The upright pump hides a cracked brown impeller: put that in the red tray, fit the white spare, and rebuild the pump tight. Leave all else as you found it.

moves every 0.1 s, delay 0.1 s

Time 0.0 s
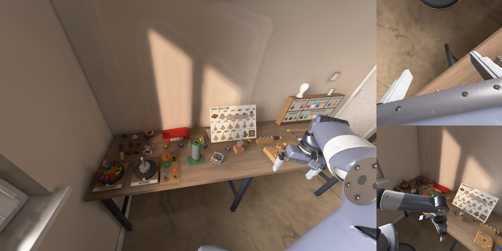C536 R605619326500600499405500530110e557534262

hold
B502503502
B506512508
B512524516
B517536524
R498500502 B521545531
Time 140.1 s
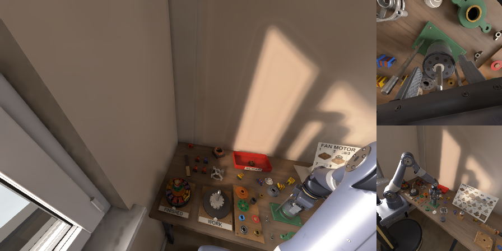C536 R625665314500600500424500435070e579544275

R499456499
R499463499500500500460
R500477500
R500490502500498500500
R501497508500494500500
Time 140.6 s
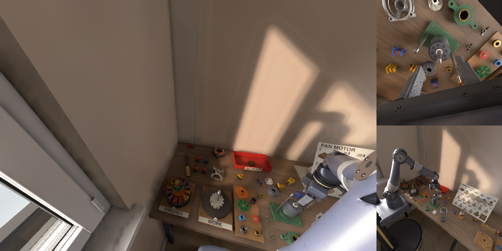C536 R625647314500600500425500434051e572540269

R501499516500489500500
R501503529500481500500
R502508539500474500500
R503521545500470500500
R503534546500470500500
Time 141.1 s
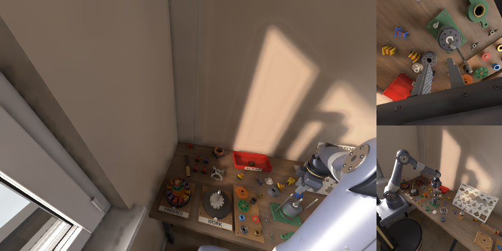C536 R626649329500600500450500413030e577546280

R502545546500469500500
R502551546501469500500
R502550543501472500500
R503546538501475500500
R502532527501482500500
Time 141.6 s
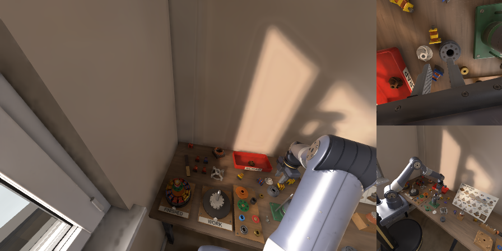C536 R627674353499600499504499400030e587566301

R501518516501489499500
R501506507501495499500
hold
hold
R499499499500500500500
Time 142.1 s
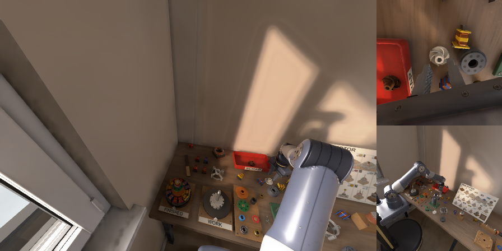C536 R628681359500600500518500402030e588571305

hold
R500500499500499500500
R500506499500494500500
R499513499500490500500
R499518499500493500500
R499518499
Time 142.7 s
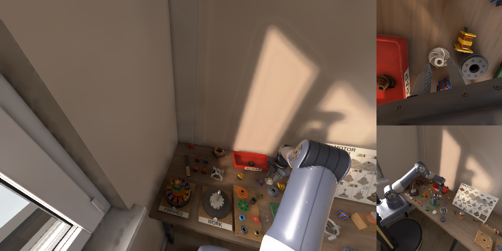C536 R628686359500600499528499404030e589573306

R500513499
R500508499501500500470
hold
R500500499500500500500
hold
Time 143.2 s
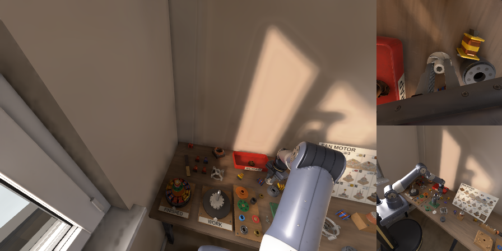C536 R628690359500600500528500404015e590576307

hold
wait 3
R499491499
R499481499
R499467498
R500455496
